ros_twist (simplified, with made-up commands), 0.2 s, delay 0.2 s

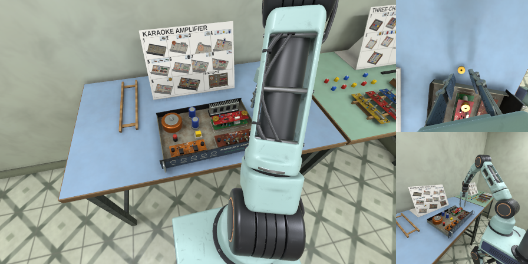R 488 -257 59, -1 0 -100, -88 -48 0, 41. Base. Camera -8 120 644, 57 -12 -81, -21 -98 0

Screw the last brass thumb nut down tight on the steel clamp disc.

twist: {linear: {x: 0.000, y: 0.000, z: 0.000}, angular: {x: 0.00, y: 0.00, z: 0.00}}
gripper: {position: 0.041}
cmd_vel: {linear: {x: 0.000, y: 0.000}, angular: {z: 0.00}}
